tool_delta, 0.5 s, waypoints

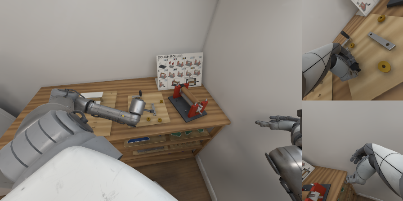R 465 381 241, -11 70 70, 99 1 15, 50, tips 13 18 134, 25 84 135, 6 84 136, -11 84 132. L -101 646 475, -17 99 -2, 10 0 -100, 24, tips 15 -31 134, 25 -70 136, 7 -72 136, -11 -65 130. Base. Head 36 47. Camera 689, 0 73 68, 100 0 0

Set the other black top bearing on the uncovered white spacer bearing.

R500500500500500500499t500500500i500500500m500500500r500500500 L554485403507500538485t502477492i498514496m499508497r500500500 E499500
